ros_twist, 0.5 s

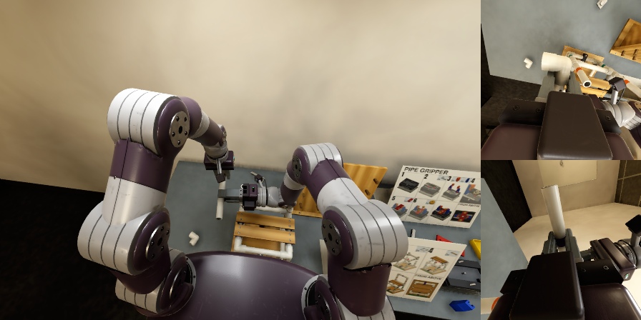R 338 118 377, -10 100 0, -1 0 100, 20. L 425 128 378, 9 -5 -99, 9 -99 6, 27. Base. Camera 18 10 990, 62 8 -78, 13 -99 0

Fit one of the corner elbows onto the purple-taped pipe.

right_twist: {linear: {x: 0.000, y: 0.000, z: 0.000}, angular: {x: 0.00, y: 0.00, z: 0.00}}
right_gripper: {position: 0.000}
left_twist: {linear: {x: -0.012, y: -0.001, z: -0.001}, angular: {x: 0.02, y: 0.01, z: 0.00}}
left_gripper: {position: 0.017}
cmd_vel: {linear: {x: 0.000, y: 0.000}, angular: {z: 0.000}}
